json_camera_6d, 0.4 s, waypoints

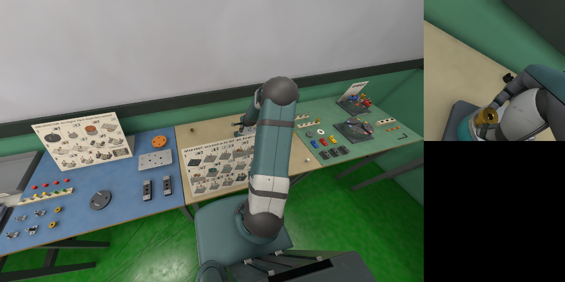R 202 -83 971, 0 60 80, 13 -79 60, 12, tips 15 28 125, 15 66 126, 6 45 70. Base. Camera 818, 0 -60 -80
{"arm": {"position": [0.202, -0.083, 0.971], "rotation": [-0.992, -0.105, 0.075, 0.129, -0.791, 0.597], "gripper": 0.012, "thumb": [0.015, 0.028, 0.125], "index": [0.015, 0.066, 0.126], "middle": [0.006, 0.045, 0.070]}, "base": [0.000, 0.000, 0.000]}

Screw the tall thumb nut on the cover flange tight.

{"arm": {"position": [0.202, -0.083, 0.970], "rotation": [-0.991, -0.105, 0.077, 0.131, -0.790, 0.598], "gripper": 0.015, "thumb": [0.002, 0.028, 0.125], "index": [0.028, 0.067, 0.126], "middle": [0.006, 0.045, 0.070]}, "base": [0.000, 0.000, 0.000]}
